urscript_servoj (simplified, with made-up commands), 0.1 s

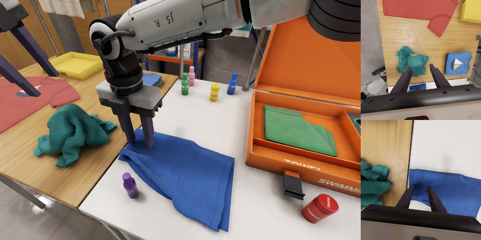R joints 123 -9 -122 72 -45 71 88, 456 74 837, 0 0 -100, -42 -91 0, 46. L joints 129 46 -111 80 113 -90 -74, 538 291 982, 19 -9 -98, 94 -26 20, 60. Torso joints 202. Base. Head -5 42. Camera 153 -7 1178, 74 -7 -67, -9 -100 0
right: servoj([2.1399, -0.1547, -2.1369, 1.2505, -0.7808, 1.2330, 1.5297])
right: rq_move(163)
left: servoj([2.2509, 0.8067, -1.9442, 1.4046, 1.9736, -1.5749, -1.2887])
left: rq_move(135)
set_torso([0.202])
set_base([0.000, 0.000, 0.0000])
set_head([-0.0881, 0.7342])

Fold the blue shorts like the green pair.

right: servoj([2.1343, -0.1602, -2.1395, 1.2496, -0.7834, 1.2266, 1.5337])
set_base([0.000, 0.000, -0.0003])
